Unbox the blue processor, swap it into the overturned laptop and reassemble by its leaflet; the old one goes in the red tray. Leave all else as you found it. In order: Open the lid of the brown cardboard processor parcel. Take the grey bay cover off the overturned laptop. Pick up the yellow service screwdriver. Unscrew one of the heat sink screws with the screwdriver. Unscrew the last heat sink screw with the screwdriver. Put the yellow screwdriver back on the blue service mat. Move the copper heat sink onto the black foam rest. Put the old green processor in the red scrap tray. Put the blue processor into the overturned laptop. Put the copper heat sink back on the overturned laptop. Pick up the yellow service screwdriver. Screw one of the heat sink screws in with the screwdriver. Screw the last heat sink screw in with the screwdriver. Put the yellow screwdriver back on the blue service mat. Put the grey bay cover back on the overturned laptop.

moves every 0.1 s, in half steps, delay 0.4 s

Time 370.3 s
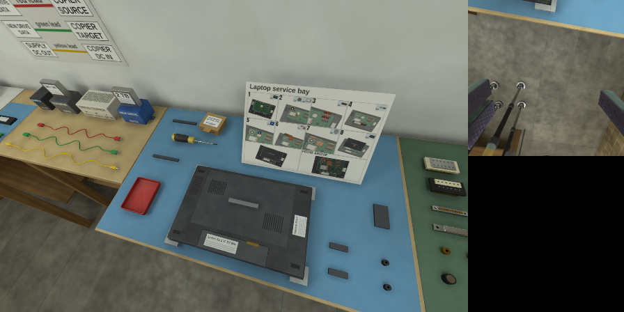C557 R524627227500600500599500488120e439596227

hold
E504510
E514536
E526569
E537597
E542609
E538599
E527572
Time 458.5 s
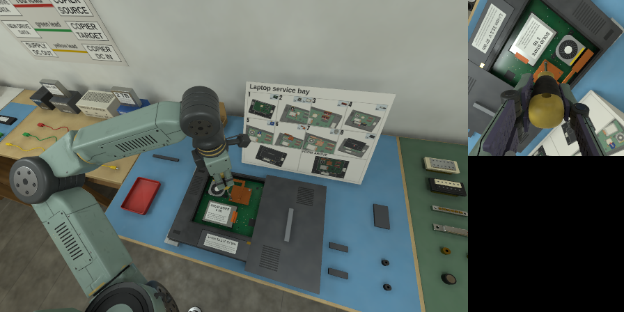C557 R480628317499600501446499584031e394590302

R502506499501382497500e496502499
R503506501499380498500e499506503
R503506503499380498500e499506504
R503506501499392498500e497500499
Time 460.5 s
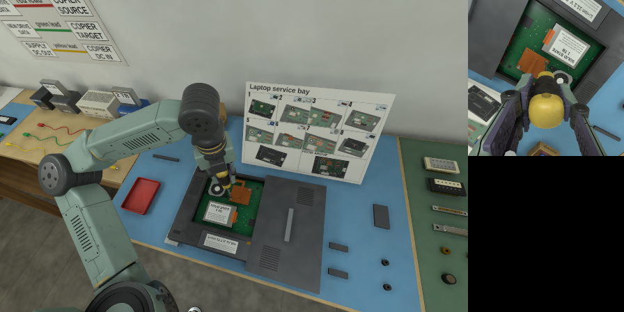C557 R481627317500600500400500495031e397599309

R498500501500614500500e500500500
R501500502501616502500e499494498
R501500502500616500500e500500500
R501500502500618500500e500500500
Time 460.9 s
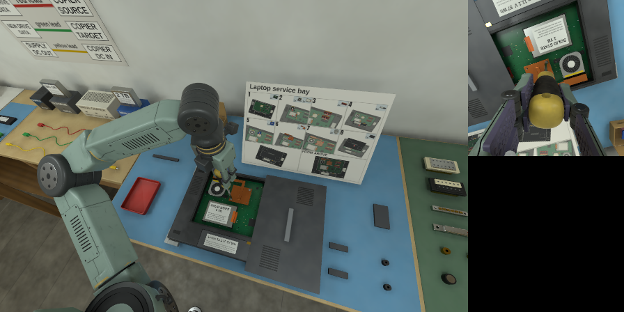C557 R480627317500600500432500573031e396599309

R501498502500618500500e499498498
R501498502500616500500e503500501
R500500500500618500500e501502502
R502500499500616500500e499496498
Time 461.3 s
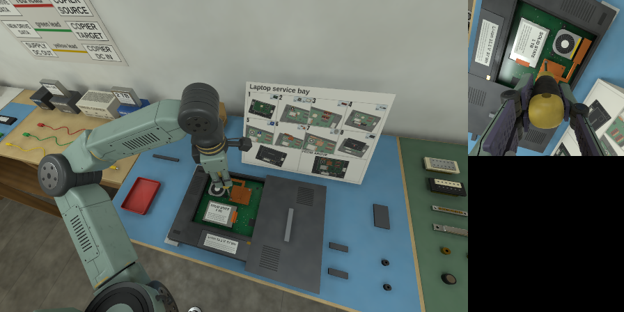C557 R480627317500600500511500599031e396599309

R502500499501614502500e503502503
R503500501501616502500e503502503
R503500501500616500500e500500500
R502498499500618500500e499494496
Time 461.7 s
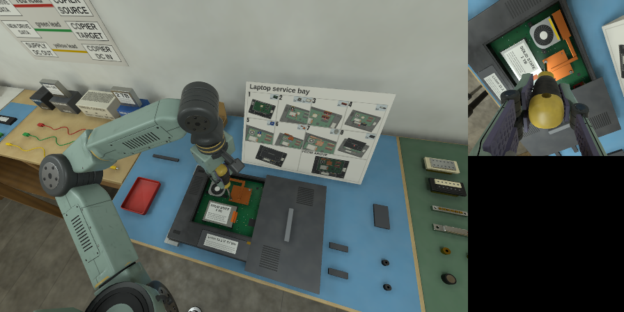C557 R480627318500600500583500555031e396599309

R501498497500608500500e500500500
R500504500500566500500e499496496
R500508500500524500500e495490491
R500508500e496492493
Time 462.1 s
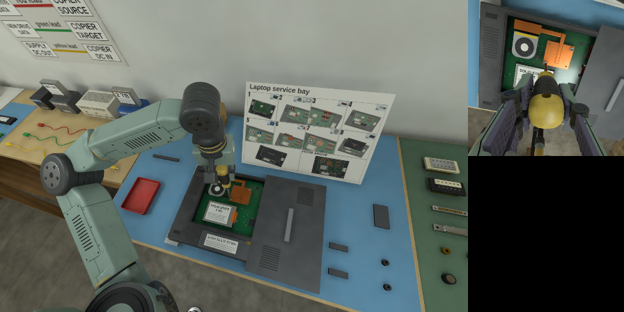C557 R481627318500600500596500472031e397599309

R500508500500492500500e496494495
R500508500500454500500e494484487
R498504501500412500500e490470476
R498504501499390498500
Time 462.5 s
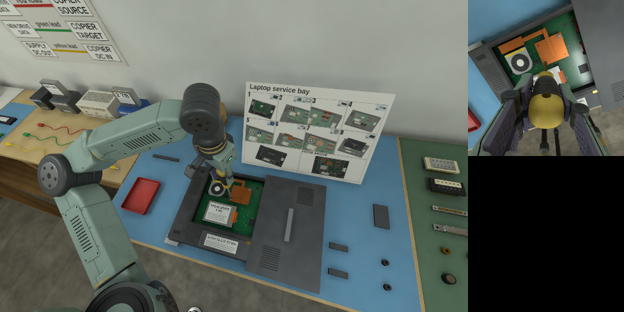C557 R481628318500600501577500436031e396597308

R498504501499388498500e493476479
R500504500500386500500e499496496
R500504500498384501500e499504503
R498504501497384499500e498510505
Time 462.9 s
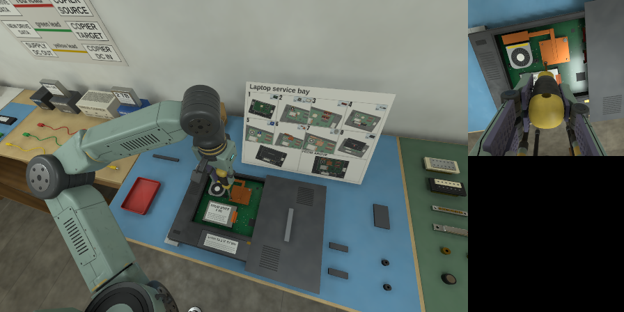C557 R481628318500600501597500474031e394591303

R497504499499386498500e496506501
R499504498499386498500e497500497
R501504497499384498500e497502499
R501504497499386498500e498504501
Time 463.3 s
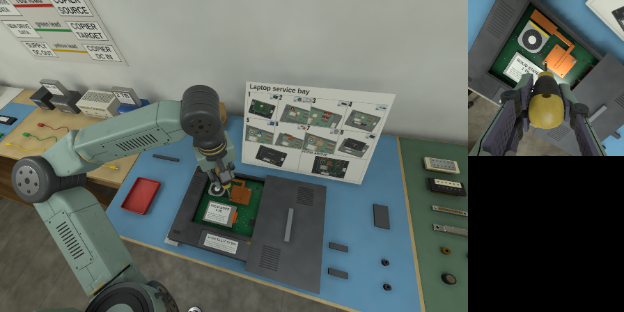C557 R480628318500600501584500555031e394591303

R501504497499388498500e497498497
R501504497499386498500e496504501
R501504497499386498500e497506503
R502504499499384498500e497506503
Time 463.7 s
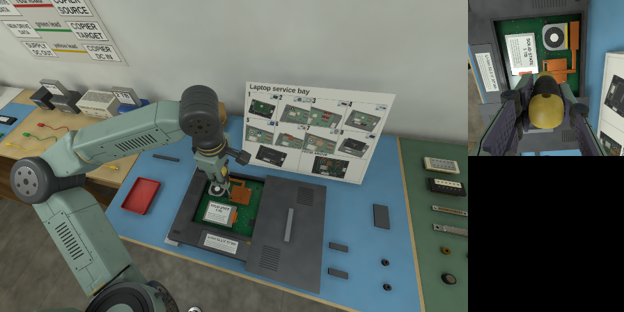C557 R480628317499600501515499599031e394590302

R502504499499386498500e498502501
R502504499499386498500e498510505
R502504499501386497500e499506503
R502504499501384497500e497500499
